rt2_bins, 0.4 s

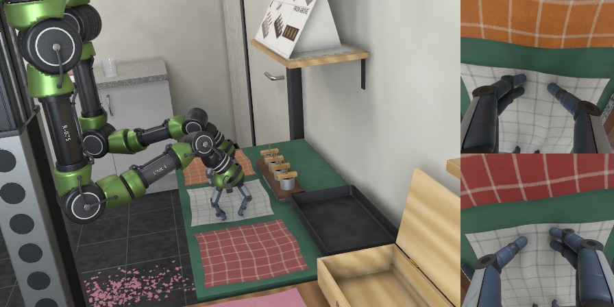R 454 -102 17, 0 0 -100, -100 5 0, 34, tips 0 -24 146, 12 27 147, -12 28 147. L 464 105 18, 0 0 -100, 100 -2 0, 34, tips 0 25 145, 12 -25 146, -12 -28 147. Base. Camera 312 -1335 695, 12 92 -37, 98 -16 -10

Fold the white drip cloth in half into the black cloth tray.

0 128 128 128 128 128 128 231 128 132 128 128 125 128 128 131 128 128 128 128 128 128 128 209 128 124 128 128 131 128 128 125 128 128 128 128
